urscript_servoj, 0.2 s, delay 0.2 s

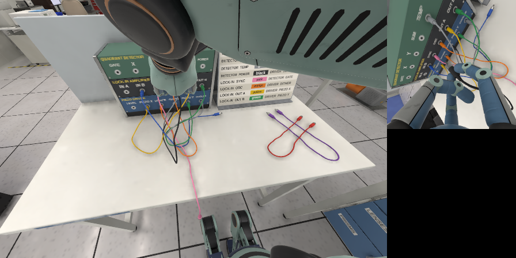R joints -53 -19 101 -48 64 -119, 413 198 1094, 69 0 -72, -72 0 -69, 20, tips 0 28 102, 12 8 146, -11 6 145. Torso joints 36. Base. Head -9 49. Camera 96 198 1276, 65 -10 -75, -15 -99 0
servoj([-0.9180, -0.3324, 1.7712, -0.8449, 1.1201, -2.0691])
rq_move(218)
set_thumb([0.000, 0.028, 0.102])
set_index([0.012, 0.008, 0.146])
set_middle([-0.011, 0.006, 0.145])
set_torso([0.036])
set_base([0.000, 0.000, 0.0000])
set_head([-0.1502, 0.8514])

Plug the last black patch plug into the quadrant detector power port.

servoj([-0.9216, -0.3293, 1.7694, -0.8475, 1.1228, -2.0661])
rq_move(245)
set_index([-0.003, 0.004, 0.139])
set_middle([0.004, 0.005, 0.138])
set_base([0.000, -0.021, 0.0000])
set_head([-0.1529, 0.8509])
